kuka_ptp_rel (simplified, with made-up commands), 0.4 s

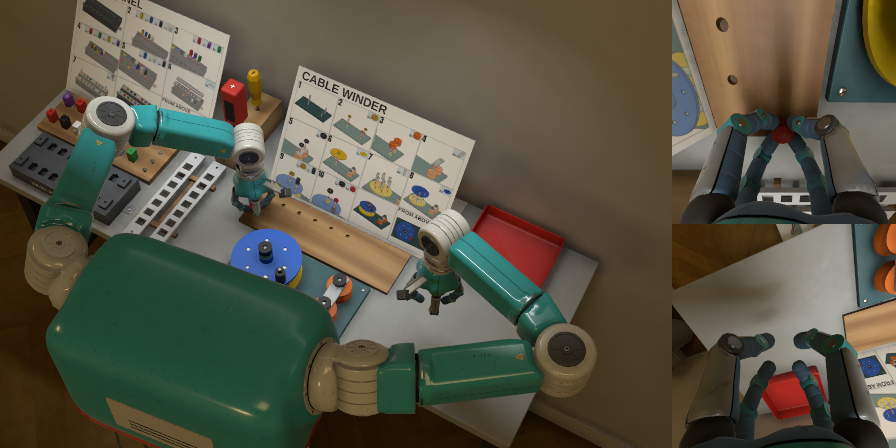R joints 59 84 -51 133 95 -90 46, 333 -319 185, 0 -1 -100, 95 30 -1, 30, tips 0 -22 123, 22 0 123, 0 22 123, -22 0 123. L joints 84 36 -96 82 -88 66 -81, 497 144 31, -1 1 -100, -79 -61 0, 16, tips 0 13 123, 16 0 122, 0 -16 123, -14 0 122. Torso joints 447. Base. Camera -544 -460 1675, 53 21 -82, 37 -93 1

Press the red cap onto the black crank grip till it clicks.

R: PTP_REL {A1 0.00, A2 -0.03, A3 -0.02, A4 -0.06, A5 -0.02, A6 -0.01, A7 -0.03}
R: GRIP(30.0)
L: PTP_REL {A1 5.96, A2 2.03, A3 2.46, A4 10.87, A5 1.92, A6 4.23, A7 7.80}
L: GRIP(1.6)
